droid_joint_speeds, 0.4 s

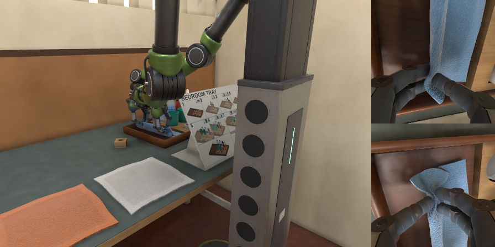R joints -15 28 49 22 -73 100, 601 -83 58, -1 -31 -95, 0 -95 31, 1, tips 0 -7 142, 12 11 145, -12 11 145. L joints -26 3 77 59 -63 95, 432 -84 58, 0 -31 -95, -1 -95 31, 0, tips 0 7 142, 12 -10 144, -12 -10 144. Torso joints 773. Base. Camera -372 681 448, 63 -71 -31, -75 -66 0

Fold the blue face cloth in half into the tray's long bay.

[0.03, 0.03, -0.14, 0.23, 0.11, -0.15, 1.00, 0.000, 0.000, 0.000, 0.000, 0.000, 0.000, 0.000, 0.000, 0.000, -0.03, 0.01, -0.02, -0.22, 0.01, 0.11, 1.00, 0.000, 0.000, 0.000, 0.000, 0.000, 0.000, 0.000, 0.000, 0.000, 0.000, 0.000, 0.000, 0.000]
